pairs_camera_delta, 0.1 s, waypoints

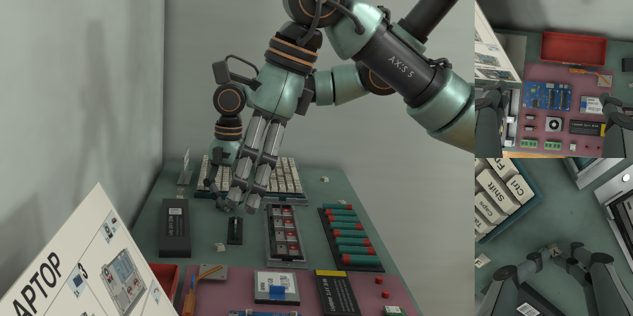R -28 98 1330, -5 96 26, 85 18 -50, 7, tips 0 -14 146, 12 13 147, -12 7 146. L 5 26 748, -36 91 23, -3 -26 97, 126, tips 0 75 145, 12 -74 147, -12 -74 147. Base. Camera 1255, 5 -97 -26

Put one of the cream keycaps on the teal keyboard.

R: position x=+2 y=+3 z=+0 rotation rx=-0.3 ry=+0.3 rz=-0.4 grip=-7 thumb thumb_x=+0 thumb_y=+8 thumb_z=-3 index index_x=+0 index_y=-7 index_z=-2 middle middle_x=+0 middle_y=-2 middle_z=-1 | L: position x=+0 y=+0 z=+0 rotation rx=+0.2 ry=+0.2 rz=-0.6 | base forward=-1 left=+0 turn_left=+0.0
